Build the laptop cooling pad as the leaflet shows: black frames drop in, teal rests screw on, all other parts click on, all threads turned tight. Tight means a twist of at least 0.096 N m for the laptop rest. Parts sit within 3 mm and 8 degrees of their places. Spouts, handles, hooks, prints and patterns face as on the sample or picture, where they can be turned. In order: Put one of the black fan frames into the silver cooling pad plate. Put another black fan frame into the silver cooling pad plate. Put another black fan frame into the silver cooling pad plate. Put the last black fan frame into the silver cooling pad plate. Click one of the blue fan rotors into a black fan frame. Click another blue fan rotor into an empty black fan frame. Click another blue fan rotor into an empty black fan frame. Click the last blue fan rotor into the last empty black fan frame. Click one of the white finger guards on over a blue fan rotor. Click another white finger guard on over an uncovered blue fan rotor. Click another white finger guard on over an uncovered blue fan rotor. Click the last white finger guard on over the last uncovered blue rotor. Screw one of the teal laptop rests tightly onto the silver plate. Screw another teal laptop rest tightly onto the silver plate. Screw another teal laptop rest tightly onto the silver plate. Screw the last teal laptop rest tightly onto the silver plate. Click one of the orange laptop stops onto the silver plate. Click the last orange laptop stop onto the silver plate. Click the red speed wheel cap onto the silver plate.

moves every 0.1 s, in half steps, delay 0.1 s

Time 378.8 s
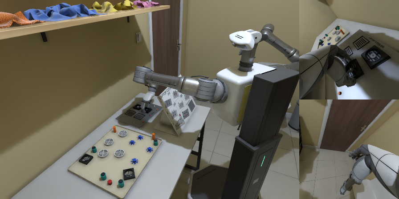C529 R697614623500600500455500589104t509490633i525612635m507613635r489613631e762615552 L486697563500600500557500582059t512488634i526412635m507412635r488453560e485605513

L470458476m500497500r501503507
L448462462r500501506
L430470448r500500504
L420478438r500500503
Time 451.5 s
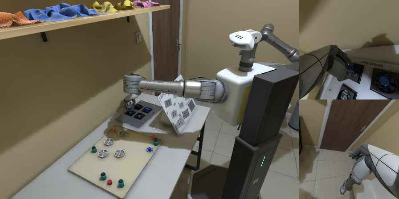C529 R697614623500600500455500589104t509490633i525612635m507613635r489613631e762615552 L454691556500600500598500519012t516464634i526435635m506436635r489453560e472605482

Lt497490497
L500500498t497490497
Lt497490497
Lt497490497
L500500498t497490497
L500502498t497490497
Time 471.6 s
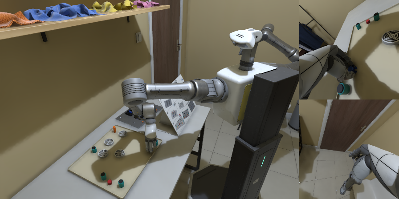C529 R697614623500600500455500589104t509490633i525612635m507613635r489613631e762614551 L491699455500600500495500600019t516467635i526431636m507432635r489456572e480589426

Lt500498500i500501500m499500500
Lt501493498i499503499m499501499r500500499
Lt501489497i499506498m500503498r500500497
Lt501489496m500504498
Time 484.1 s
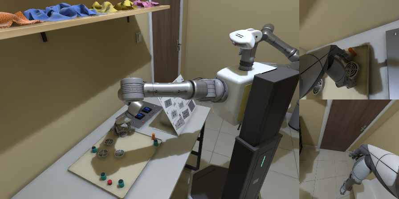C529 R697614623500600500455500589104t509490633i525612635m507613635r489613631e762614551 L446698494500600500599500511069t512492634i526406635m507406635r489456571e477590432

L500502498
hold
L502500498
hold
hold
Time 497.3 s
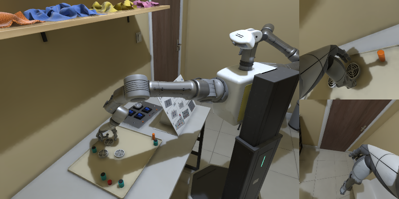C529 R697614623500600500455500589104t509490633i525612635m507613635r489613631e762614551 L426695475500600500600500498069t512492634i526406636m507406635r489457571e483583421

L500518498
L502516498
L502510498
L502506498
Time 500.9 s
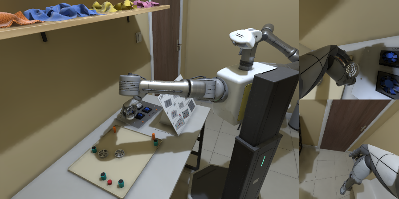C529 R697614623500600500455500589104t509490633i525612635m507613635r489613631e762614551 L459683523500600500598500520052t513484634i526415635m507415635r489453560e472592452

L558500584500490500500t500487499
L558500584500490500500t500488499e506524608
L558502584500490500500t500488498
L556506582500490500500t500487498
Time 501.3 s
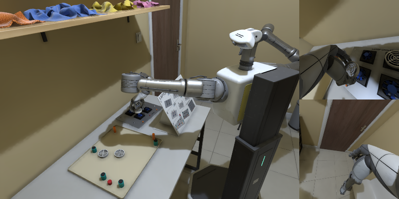C529 R697614623500600500455500589104t509490633i525612635m507613635r489613631e762614551 L472683542500600500596500528052t513484634i526415635m507415635r489453560e471599475

L550510574500492500500t500487498
L544514562t500488499
L534518546502498498500t500488499
L522518530t500488499
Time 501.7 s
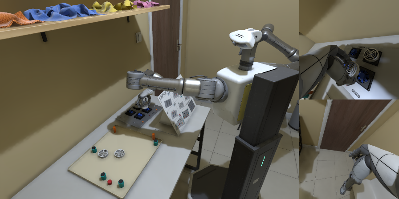C529 R697614623500600500455500589104t509490633i525612635m507613635r489613631e762614551 L483685559500600499594501534052t513484634i526415635m507415635r489453560e476604494

L512518516t500487499
L504516506t500487498
L500510500t500487498
L500504496t500488498
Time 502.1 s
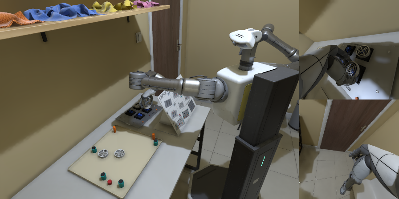C529 R697614623500600500455500589104t509490633i525612635m507613635r489613631e762614551 L487689564500600500594500535052t513484634i526415635m507415635r489453560e478608500

L500502496t500488499
L500500498500498500500t500488499
Lt500488499
Lt500487499
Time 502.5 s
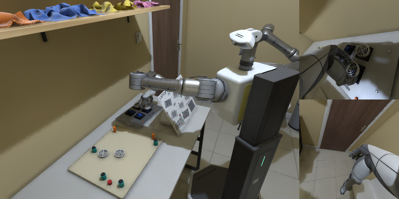C529 R697614623500600500455500589104t509490633i525612635m507613635r489613631e762614551 L487690564500600500594500535052t513484634i526415635m507415635r489453560e478608500

Lt500487499
Lt500487498
L498498496t500488498
Lt500488498
Lt500488499
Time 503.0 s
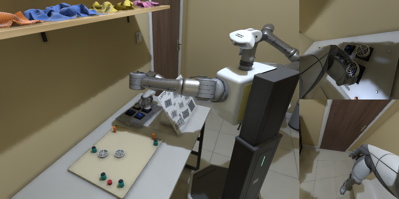C529 R697614623500600500455500589104t509490633i525612635m507613635r489613631e762614551 L486690564500600500594500535052t513484634i526415635m507415635r489453560e478608500

Lt500488499
Lt500488499
Lt500487499
L498500496t500487499
L498504498t500487498
L500506498t500487498
L500508498t500488498
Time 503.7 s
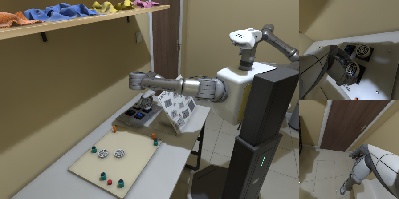C529 R697614623500600500455500589104t509490633i525612635m507613635r489613631e762614551 L486691564500600500594500535052t513484634i526415635m507415635r489453560e478609500

L498510498t500488499
L498510498t500488499
L500508498t500488499
L500504498t500487498
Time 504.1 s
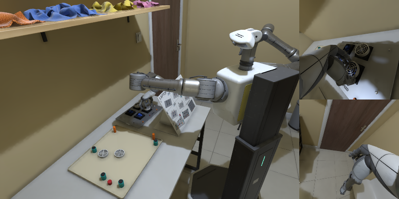C529 R697614623500600500455500589104t509490633i525612635m507613635r489613631e762614551 L486693564500600500594500535052t513484634i526415635m507415635r489453560e478610500

L500502498t500488498
Lt500488498
L498500498t500488499
Lt500488499
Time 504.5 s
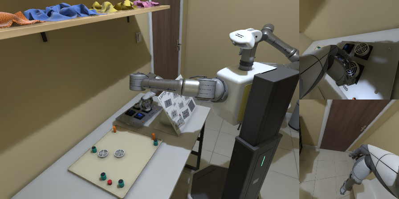C529 R697614623500600500455500589104t509490633i525612635m507613635r489613631e762614551 L486694564500600500594500535052t513484634i526415635m507415635r489453560e478610501

Lt500488499
Lt500487499i500505500
Lt500487499
Lt500494499i500503500m500503499
L500500498t500501500i499500500m500501500
Lm500499500
Lt500501500i500499500
Li500499500m500499500
Lt500501500i500498500m500499500
L500494498t499504500i500495500m500495500
L500488498m500495500r500502505
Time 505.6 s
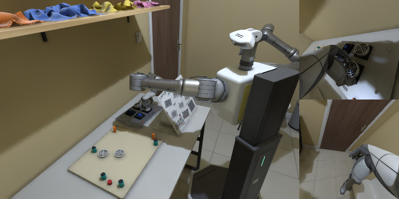C529 R697614623500600500455500589104t509490633i525612635m507613635r489613631e762614551 L486694564500600500594500535056t513486634i526414636m507413636r489453560e478610501

L500482498t500502500i500497500r500503507
L500482496m500499500r500503507
L498488496r500501506
L498494498
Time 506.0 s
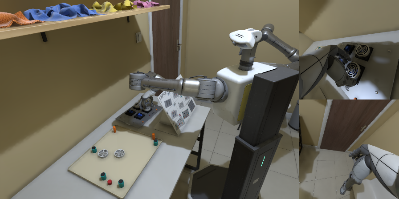C529 R697614623500600500455500589104t509490633i525612635m507613635r489613631e762614551 L486691564500600500594500535064t512489634i526409636m507409635r489456567e478609500

L500498498r500500503
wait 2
Lt500497500i500503500m500504500
L500498498500498500500t501494500i500507500m500507500
Lt502491500i500510500m500510500
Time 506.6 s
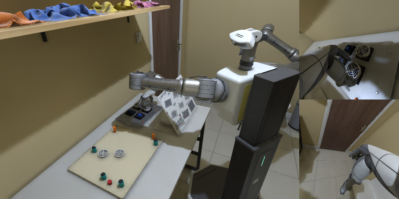C529 R697614623500600500455500589104t509490633i525612635m507613635r489613631e762614551 L486690564500600500594500535063t512489634i526410636m507410636r489457571e478608500

Lt500496500i500502500m500502500
Lt501480497i499509499m500510498r500500498
Lt500500499i500502500m500502500r500500501
Lt500499500i500504500m500503500r500500501
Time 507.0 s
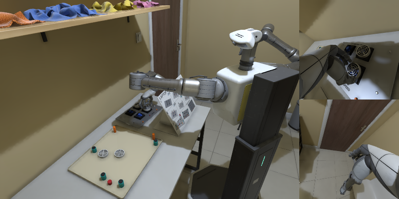C529 R697614623500600500455500589104t509490633i525612635m507613635r489613631e762614551 L486690564500600500593500536046t514479634i525417636m507417635r489457571e478608500

L500500498t499505501m500499501r500500501
L500504498500502500500
L498508498
L498510498
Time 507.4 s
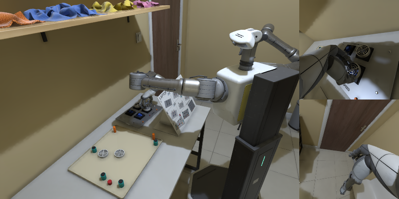C529 R697614623500600500455500589104t509490633i525612635m507613635r489613631e762614551 L486691564500600500593500536041t514478634i525421635m507420635r489457571e478609500

L500514498
L500518498
L500524498
L500528496
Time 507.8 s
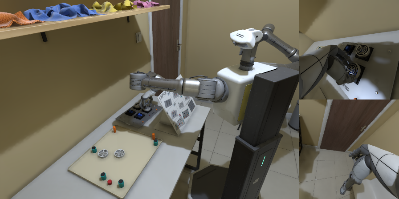C529 R697614623500600500455500589104t509490633i525612635m507613635r489613631e762614551 L486691564500600500594500535041t514478634i525421635m507421634r489457571e478609501

L500530498
L500532498i500499500m500500502
Lt500498500i501500500m500498502
Lt500492499i500503500m500501501r500500499
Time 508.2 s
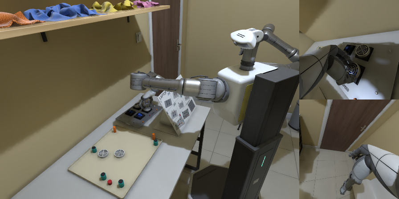C529 R698614623500600500455500589104t509490633i525612635m507613635r489613631e762614551 L486692564499600500593501536041t514478634i525421635m507420634r489457571e478610501

L498532496t501485497i500507499m500505500r500500497
Lt502476495i499512498m500509499
Lt502475494i499513498m500510499r500500497
L500528498t502476494i499512498r500500497
L498510496500500498500t500486497i499507499m500498501r500500499
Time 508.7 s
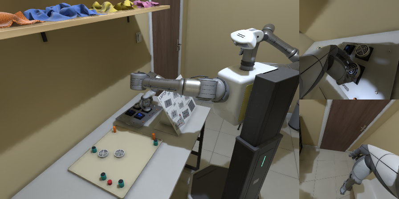C529 R698614623500600500455500589104t509490633i525612635m507613635r489613631e762614551 L486692564499600500594501535035t514475633i525420635m507427633r489457568e478610501

L494490492t498504500i500496500m500485502r500500502
L482480472t497517501i500488501m500478503r500500505
L472474446t497519500i500486500m500482501
L462480424t497518500i500490500m500490501
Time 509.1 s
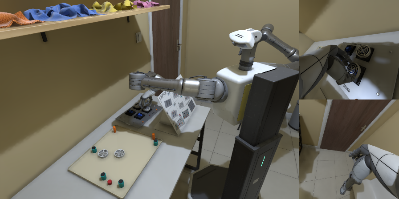C529 R697615624500600500455500589104t509490633i525612635m507613635r489613631e762614551 L485690562500600500594500535046t514479634i525416635m507416635r489457569e477608498

L454488412500502500500t499506499
L450496410t500501500
L450498410500502500500t500498500
L450498410500502498500t500498500
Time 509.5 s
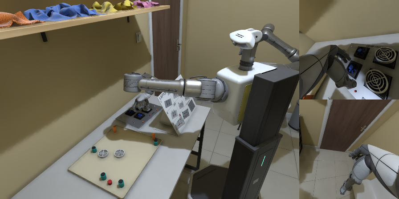C529 R697614623500600500455500589104t509490633i525612635m507613635r489613631e762614551 L475687545500600500594500534071t511493634i526406635m507406636r489456572e472602480

L450498410498504498500t500499500
L452500410
L452500410500502500500
L450498410500502502500
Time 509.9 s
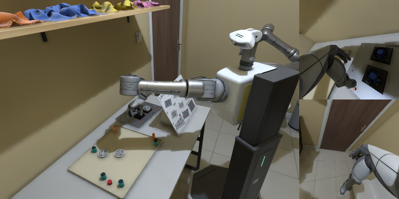C529 R697614623500600500455500589104t509490633i525612635m507613635r489613631e762614551 L464687525500600500595500532069t512492634i525406635m507406636r489456572e471597459

L450498410500504502500
L452500410
L452498410500502500500
L452498410500502500500
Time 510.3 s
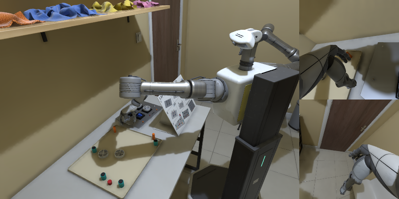C529 R697614623500600500455500589104t509490633i525612635m507613635r489613631e762614551 L453687506500600500595500530069t512492634i525406635m507406636r489456572e474590440

L452500410500504500500
L452498410
L450498410500502500500
L452500410500502500500
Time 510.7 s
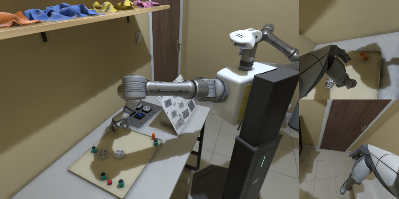C529 R697614623500600500455500589104t509490633i525612635m507613635r489613631e762614551 L442687486500600500596500528069t512492634i525406635m507406636r489456572e481584426

L452500410500502500500
L452502412
L452506412502502502500
L458510420
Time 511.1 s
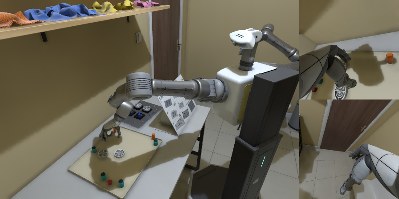C529 R697614623500600500455500589104t509490633i525612635m507613635r489613631e762614551 L432688467501600500597500526069t512492634i525406635m507406636r489456572e487579417

L466512432500502500500
L474516450
L482518464
L490518480
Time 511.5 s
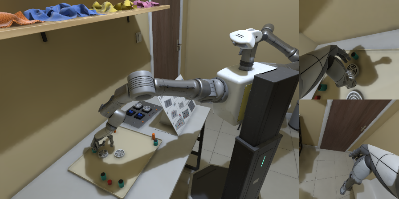C529 R697614623500600500455500589104t509490633i525612635m507613635r489613631e762614551 L423691452501600500597499524069t512492634i525406635m507406636r489456572e488577415

L496514492
L500508498
L502504498
hold
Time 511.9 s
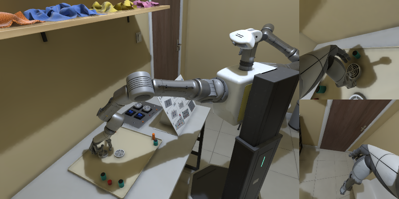C529 R697614623500600500455500589104t509490633i525612635m507613635r489613631e762614551 L422694450500600500597500525069t512492634i525406635m507406636r489456572e487579416

hold
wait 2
L502498500
L502498502
hold
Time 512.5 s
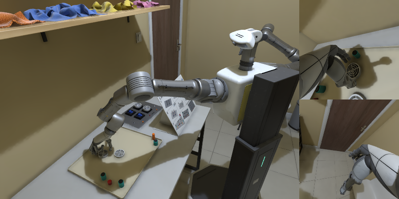C529 R697614623500600500455500589104t509490633i525612635m507613635r489613631e762614551 L422695450500600500597500525069t512492634i525406635m507406636r489456572e487579416

L502498500
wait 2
L502506496
L500514496
L500518496
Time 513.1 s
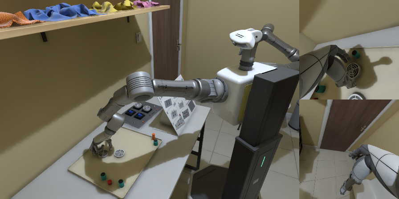C529 R697614623500600500455500589104t509490633i525612635m507613635r489613631e762614551 L422695450500600500597500525069t512492634i525406635m507406636r489456572e487579416

L500516498
L502512498
L502506498
hold
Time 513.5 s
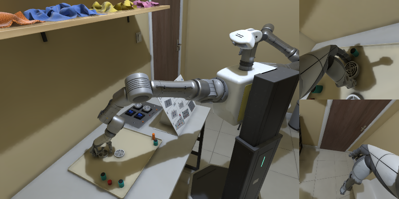C529 R697614623500600500455500589104t509490633i525612635m507613635r489613631e762614551 L422699449501600500597499525069t512492634i525406635m507406636r489456572e485581418

L502500500
hold
hold
hold
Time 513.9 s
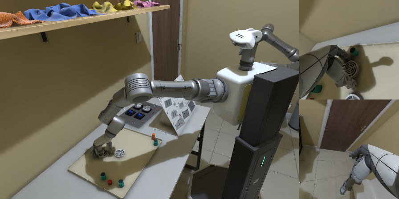C529 R697614623500600500455500589104t509490633i525612635m507613635r489613631e762614551 L422700449500600500597500525069t512492634i525406635m507406636r489456572e485581418

Lt501496500i500504500m500504500
Lt501493500i500507500m500507500
Lt502490500i500510500m500510500
Lt500498500i500501500m500501500
Lt500494500i500503500m500503499r500500498
Lt500490500i500503500m500504499r500500497
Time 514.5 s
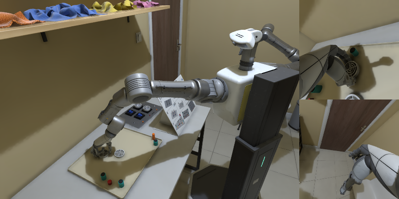C529 R697614623500600500455500589104t509490633i525612635m507613635r489613631e762614551 L422700449500600500597500525056t513486634i526413635m507413636r489456572e485581418

Lt501488499i500506500m500506499r500500497
Lt501488499i499506500m500506499r500500497
Lt500489498i499507499m500507499r500500497
Lt500489498r500500497
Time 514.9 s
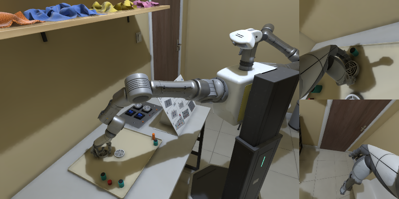C529 R697614623500600500455500589104t509490633i525612635m507613635r489613631e762614551 L422700449500600500597500525053t513483634i526414636m507414635r489456568e485581418

L500496498t500489498r500500497
L502482500t500488499r500499497
L504464506t500488499r500499497
L508450520500498500500t500487499r500499497
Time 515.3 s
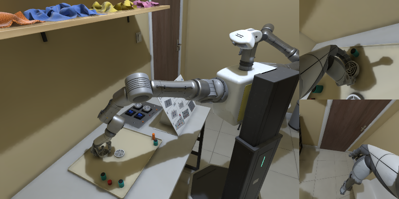C529 R697614623500600500455500589104t509490633i525612635m507613635r489613631e762614551 L422697450500600500597500525052t513484634i526415635m507415635r489456564e486580418

L514446538t500487499e514488484
L520450564500498500500t500487499r500499498
L526458586t500488498
L530472596500498500500t500488498r500498499
